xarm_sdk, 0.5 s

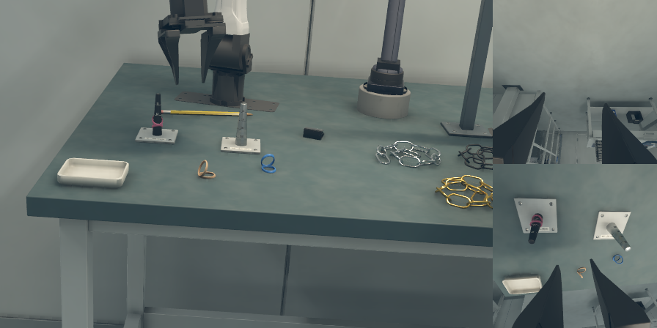R 322 -309 112, 23 19 -95, -42 90 7, 39. L 596 298 116, 46 4 -89, 4 100 7, 75. Camera 1444 -16 412, -92 -16 -36, -19 98 7
right.set_servo_cartesian([321.9, -309.4, 111.9, 175.6, 16.7, -156.1])
right.set_gripper_position(447)
left.set_servo_cartesian([596.2, 297.7, 116.1, 175.5, 27.4, 175.6])
left.set_gripper_position(850)

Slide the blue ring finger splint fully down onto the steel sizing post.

right.set_servo_cartesian([368.0, -211.1, 84.6, 178.0, 7.0, -153.6])
left.set_servo_cartesian([596.1, 297.8, 116.1, 175.5, 27.4, 175.6])
